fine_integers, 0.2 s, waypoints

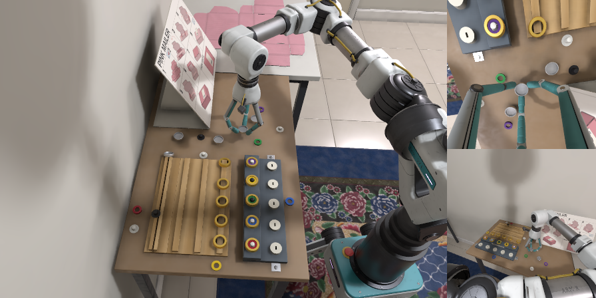R 467 -358 34, 0 0 -100, 64 -77 0, 27, tips 0 -20 199, 17 10 199, -17 10 199. Camera 651 394 907, -10 -61 -79, -99 14 2
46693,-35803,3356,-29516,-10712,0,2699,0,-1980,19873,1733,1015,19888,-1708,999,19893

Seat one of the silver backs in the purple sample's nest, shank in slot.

42043,-25554,5644,-29594,-10604,-20,1235,0,-1166,19648,628,344,19543,-575,398,19522
